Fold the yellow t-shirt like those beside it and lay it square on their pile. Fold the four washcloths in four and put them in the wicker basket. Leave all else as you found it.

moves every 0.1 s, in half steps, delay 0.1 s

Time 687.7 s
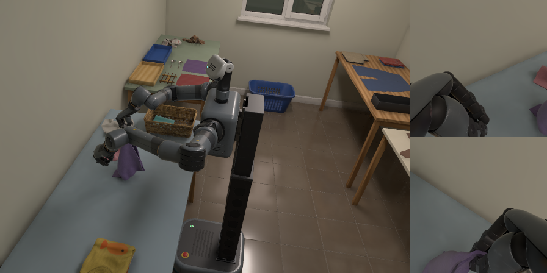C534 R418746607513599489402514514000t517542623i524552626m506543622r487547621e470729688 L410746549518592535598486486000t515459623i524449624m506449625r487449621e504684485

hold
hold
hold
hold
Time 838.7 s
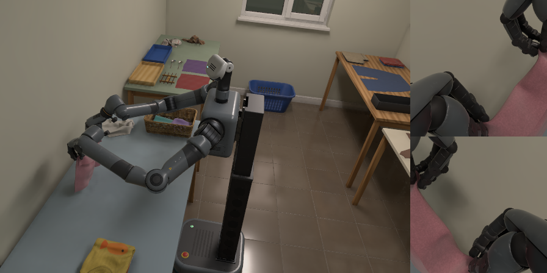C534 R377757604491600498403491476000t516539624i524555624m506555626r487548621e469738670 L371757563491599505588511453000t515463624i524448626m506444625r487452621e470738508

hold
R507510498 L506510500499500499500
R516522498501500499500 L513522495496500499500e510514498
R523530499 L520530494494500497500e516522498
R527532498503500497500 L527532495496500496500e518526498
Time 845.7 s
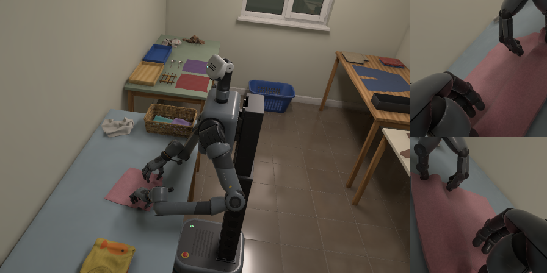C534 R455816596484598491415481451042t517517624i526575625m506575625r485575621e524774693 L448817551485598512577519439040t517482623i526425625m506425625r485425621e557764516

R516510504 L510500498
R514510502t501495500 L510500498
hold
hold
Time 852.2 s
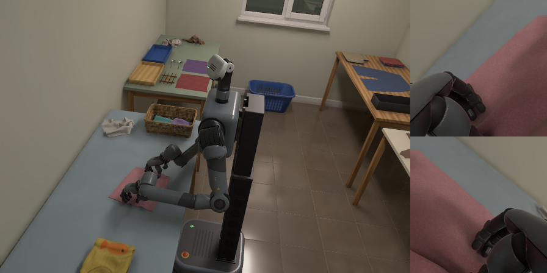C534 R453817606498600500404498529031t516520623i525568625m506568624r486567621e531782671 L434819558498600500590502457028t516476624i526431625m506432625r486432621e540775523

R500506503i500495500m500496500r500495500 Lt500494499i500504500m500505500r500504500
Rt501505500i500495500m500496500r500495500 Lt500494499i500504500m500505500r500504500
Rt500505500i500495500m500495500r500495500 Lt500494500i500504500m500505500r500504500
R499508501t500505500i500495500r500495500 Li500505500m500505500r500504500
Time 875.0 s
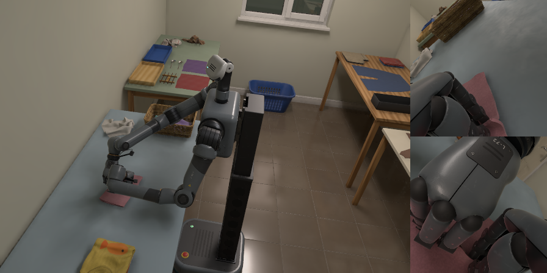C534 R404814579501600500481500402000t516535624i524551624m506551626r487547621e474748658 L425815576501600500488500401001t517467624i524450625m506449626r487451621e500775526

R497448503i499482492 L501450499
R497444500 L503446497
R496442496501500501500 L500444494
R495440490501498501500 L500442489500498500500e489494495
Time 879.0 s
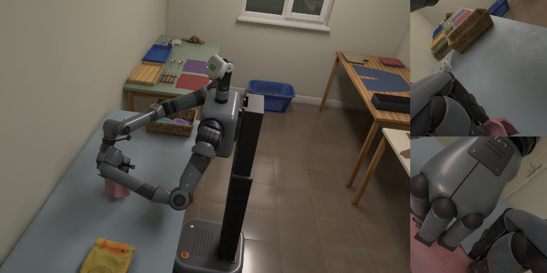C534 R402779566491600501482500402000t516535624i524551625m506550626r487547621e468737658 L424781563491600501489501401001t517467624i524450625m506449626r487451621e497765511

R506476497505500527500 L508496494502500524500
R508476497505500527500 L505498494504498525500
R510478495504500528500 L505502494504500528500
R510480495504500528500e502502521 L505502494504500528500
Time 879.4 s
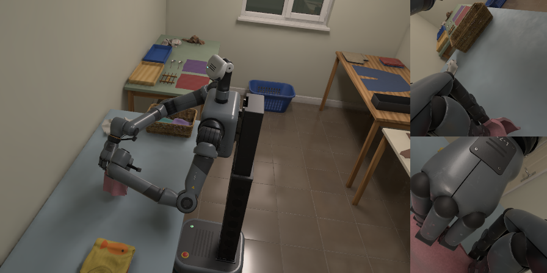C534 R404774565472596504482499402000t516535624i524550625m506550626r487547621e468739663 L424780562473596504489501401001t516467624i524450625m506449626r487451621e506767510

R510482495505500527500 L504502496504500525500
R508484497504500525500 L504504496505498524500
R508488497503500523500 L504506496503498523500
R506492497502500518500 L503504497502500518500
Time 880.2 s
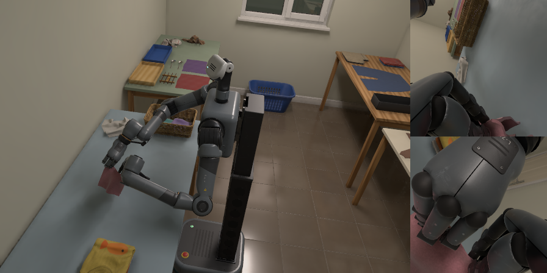C534 R406769564448585507483498402000t516535624i524550625m506550626r487547621e469740666 L424781561448585507488501401001t516467624i524450625m506449626r487451621e520770511

hold
hold
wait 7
R500496500t503520492i499493496m500497496r499507501
R501496501t501499498i501511500m500514500r498518501
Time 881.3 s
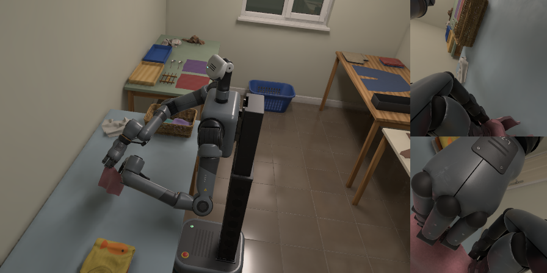C534 R406769564447585507483497402000t516535624i524551625m506551626r487549622e469740666 L424781561448585507488501401001t516467624i524450625m506449626r487451621e520770511

R501496501t501484500i502519500m500522499r498524500
R501496501t500480501i502519500r498517500
Rt500483501i502517500m500513499r499508499 Lr500501500
R501498499t500493500i501509500r499506499
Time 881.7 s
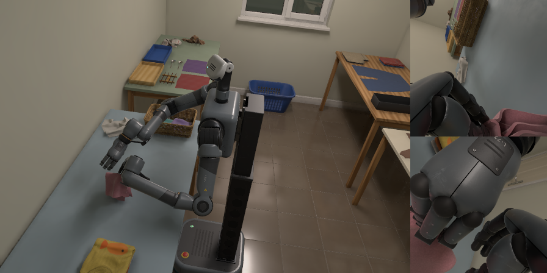C534 R406768564447585507483497402037t517519624i526573625m506573624r485571622e469740666 L424781561448585507489501401001t516467624i524450625m506449626r487452621e520770511

Rt500499500i500503500m500503500 L500498500
hold
hold
hold
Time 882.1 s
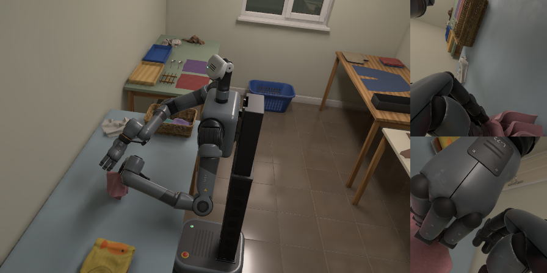C534 R406768564447585507483497402042t517518624i526576625m506576624r485576621e469740666 L424781561448585507489501401001t516467624i524450625m506449626r487452621e520770511

hold
R503500500 L500500500
hold
hold
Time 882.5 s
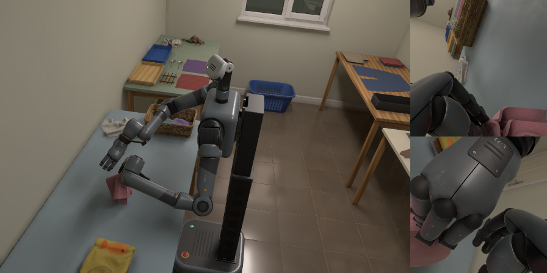C534 R407768564447585507483497402041t517518624i526576625m506576624r485576621e469740666 L424781561448585507489501401001t516467624i524450625m506449626r487452621e520770511

hold
hold
hold
hold
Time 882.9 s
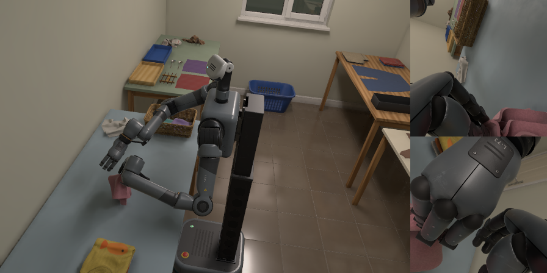C534 R407768564447585507483497402041t517518624i526576625m506576624r485576621e469740666 L424781561448585507489501401001t516467624i524450625m506449626r487452621e520770511

hold
hold
hold
R504484501 L500494500
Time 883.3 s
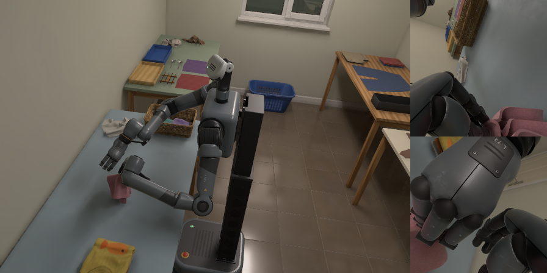C534 R407768564447585507483497402041t517518624i526576625m506576624r485576621e469740666 L424781561448585507489501401001t516467624i524450625m506449626r487452621e520770511

R509470503 L500490497
R510466504 L500486497
R507472510499504499500 L501484499501498499500
R502480516497508494500 L499482501503496494500
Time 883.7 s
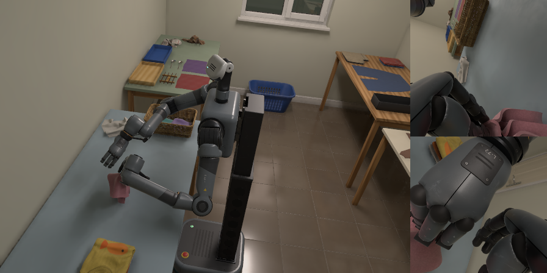C534 R408762565447585507482497402041t517518624i526576625m506576624r485576621e469739667 L424778560449586507489502401001t516467624i524450625m506449626r487452621e519770510

R496488521494512492500 L496480504503492491500
R491490533493516490500 L493478504503490489500e475500504
R487490546491518489500 L492474509503490489500
R483488556491518489500 L489474512504490487500
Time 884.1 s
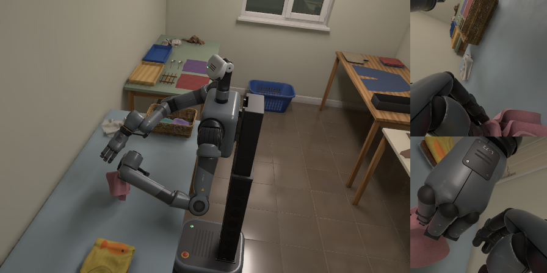C534 R407760572454589508471493405041t517518624i526576625m506576624r485576621e470740671 L423774561455589506496504400001t516467624i524450625m506449626r487452621e513769511

R481490564491518489500 L488474513504490487500
R479492571490520488500 L485472516502488486500
R479492577490520488500 L485470519502488486500
R481494581490520488500 L484470520504486484500
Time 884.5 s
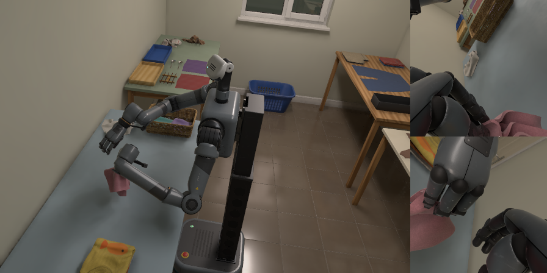C534 R403758587464593507457490410041t517518624i526576625m506576624r485576621e472742680 L420768565464593504505507400001t516467624i524450625m506449626r487452621e504768511

R484496578488522486500 L484470520504486484500
R491496568487524485500 L482472519504486484500
R496498560487524485500 L484474517504488487500
R503500552487524485500 L486474517503488489500
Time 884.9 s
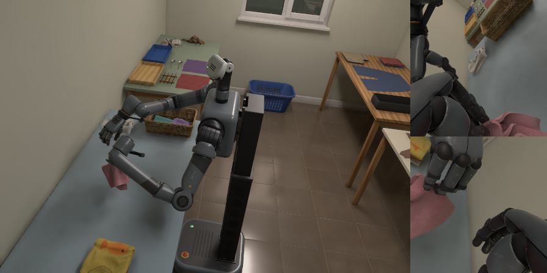C534 R401757602475597503441487420041t517518624i526576625m506576624r485576621e477744688 L417762569474597504516508402001t516467624i524450625m506449626r487452621e495765513

R506500549484524485500 L489474517501488490500
R508498549481524485500 L489476517501488493500
R507500551481524485500 L489476517501488493500
R507500548481526485500 L491476519500486492500e468492516
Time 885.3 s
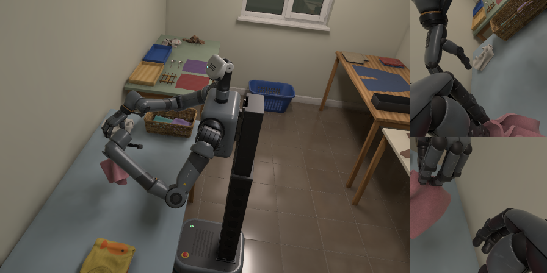C534 R402757612486599493427485434041t517518624i526576625m506576624r485576621e483748693 L415757572480598503526508404001t516467624i524450625m506449626r487452621e488763515

R508500546481526482500 L489478520500486492500
R510500545481526482500 L489478520500488492500
R508500544481526485500 L489478520501488490500
R508500541481526485500 L488478519501486490500
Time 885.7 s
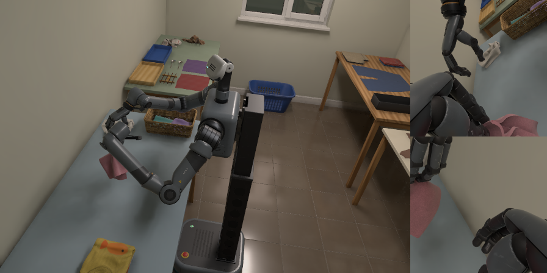C534 R404757622495598480413486452041t517518624i526576625m506576624r485576621e489752698 L412752576487599501536506407001t515467624i524450625m506449626r487452621e481761518

R508500538480526484500e525510518 L489480520500486492500
R508502535480526484500e524510515 L489480520500488492500
R507500534483526484500e523514508 L489480520500488492500t505468487
R508502529483524484500 L489482520501488493500
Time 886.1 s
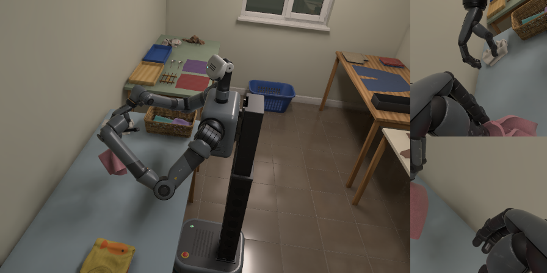C534 R406757629502594466404492472041t517518624i526576625m506576624r485576621e494755700 L410748581494600500545503411001t515467624i524450625m506449626r487452621e475757521

R509502525481524485500 L488482522501486493500
R509500522478526488500 L488482522501486493500m500512494
R508500521479526491500 L489482523501488493500
R508504518477524498500 L491484524500488497500m500513493
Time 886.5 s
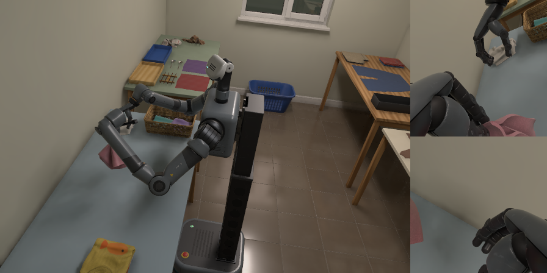C534 R408757634503587451400498491041t517518624i526576625m506576624r485576621e500759700 L408744585500600501554501416001t515467624i524450625m506448626r487452621e470754524

R510504515477522503500 L491484524500486500500
R510504515478522506500 L491484524500486500500
R512504514478522506500 L489484526500488500500
R510506512477522503500 L488486524500488500500
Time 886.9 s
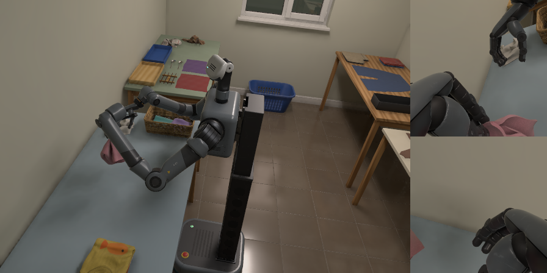C534 R409757637491577437400495508041t517518624i526576625m506576624r485576621e511766699 L405741591500600500562500421001t515467624i524450625m506448626r487452621e466752527

R510506512477522503500 L488488524500488500500
R510506510479520505500 L491488524500490500500
R510506507480520506500 L491488524501490501500
R510506507482520505500 L491488524501490501500e490500531
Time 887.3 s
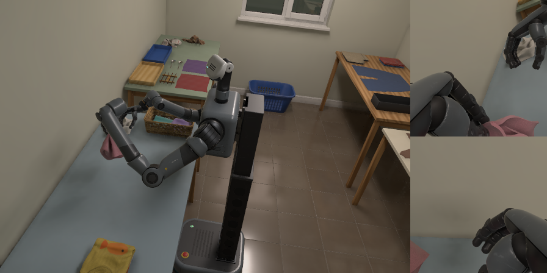C534 R411758639478566428403494524041t517518624i526576625m506576624r485576621e521773694 L403739596500600501568501427001t515467624i524450625m506448626r487452621e463750531

R510506507482518505500 L491490521500490500500e491508544
R509506505482516505500 L491492521500490500500e493510548
R507508504483516503500 L491492521499490501500e494508547
R507506501484516502500 L492492520499490501500e496506545
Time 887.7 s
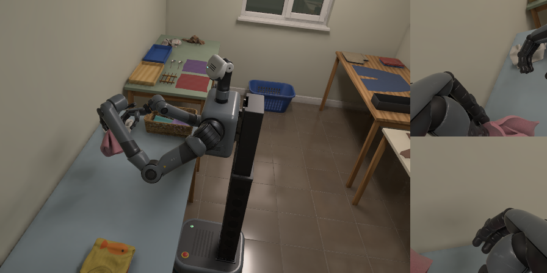C534 R412759640467555423407496537041t517518624i526576625m506576624r485576621e529777688 L401737601500600501573501432001t515467624i524450625m506448626r487452621e462751541

R508504500486514503500 L493492519500492500500e495504540
R508504500486512503500 L495492517500492500500e497502535
R506506500487512502500 L493494516500494500500e498500531
R506504500489512503500 L493494516500494500500e498500528
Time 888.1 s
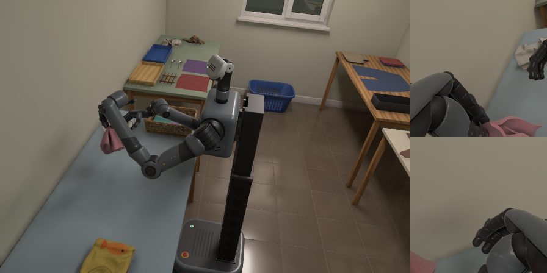C534 R413760640458546422412499547041t517518624i526576625m506576624r485576621e535780681 L399735605500600501577500436001t515467624i524450625m506448626r487452621e461752548

R504504498492510503500 L495496511499494501500e499500524
R503502500 L497498506
L500498503
L501500501500500500500
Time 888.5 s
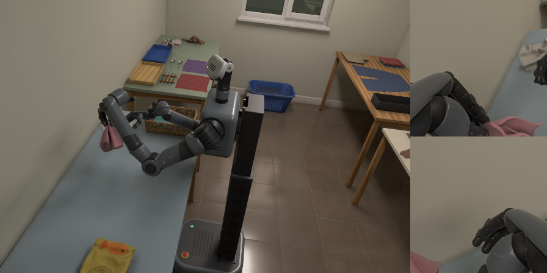C534 R414760640454543422414499550041t517518624i526576625m506576624r485576621e538781677 L399735606500600500579500438001t515467624i524450625m506448626r487452621e461752552

hold
L500500500
hold
hold
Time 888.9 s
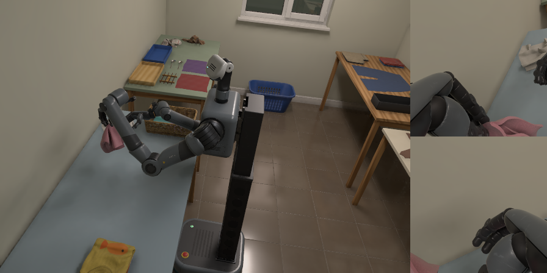C534 R414760640454543422414499550041t517518624i526576625m506576624r485576621e538781677 L399735606500600500579500438001t515467624i524450625m506448626r487452621e461752552

hold
hold
hold
hold
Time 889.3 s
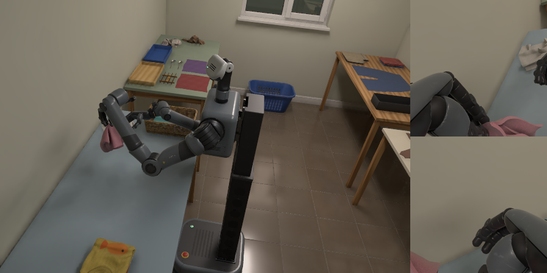C534 R414760640454543422414499550041t517518624i526576625m506576624r485576621e538781677 L399735606500600500579500438001t515467624i524450625m506448626r487452621e461752552

hold
hold
hold
hold
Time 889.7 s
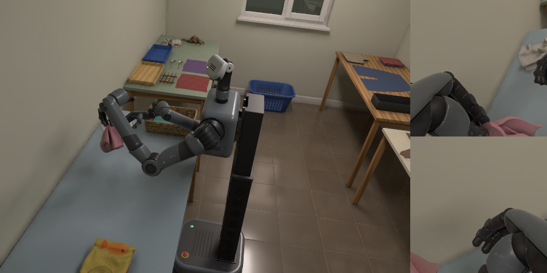C534 R414760640454543422414499550041t517518624i526576625m506576624r485576621e538781677 L399735606500600500579500438001t515467624i524450625m506448626r487452621e461752552

hold
hold
hold
hold
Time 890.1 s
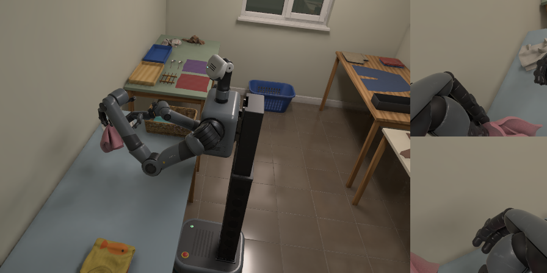C534 R414760640454543422414499550041t517518624i526576625m506576624r485576621e538781677 L399735606500600500579500438001t515467624i524450625m506448626r487452621e461752552

hold
hold
hold
hold
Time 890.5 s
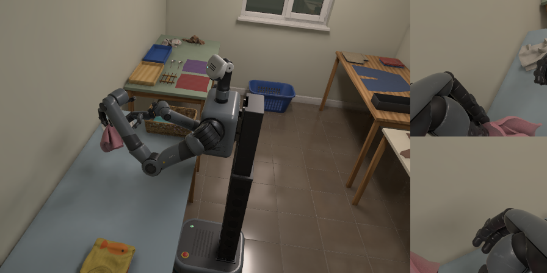C534 R414760640454543422414499550041t517518624i526576625m506576624r485576621e538781677 L399735606500600500579500438001t515467624i524450625m506448626r487452621e461752552

hold
hold
hold
hold
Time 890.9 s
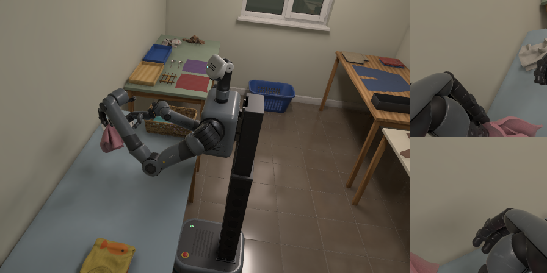C534 R414760640454543422414499550041t517518624i526576625m506576624r485576621e538781677 L399735606500600500579500438001t515467624i524450625m506448626r487452621e461752552

hold
hold
hold
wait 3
Re498494526
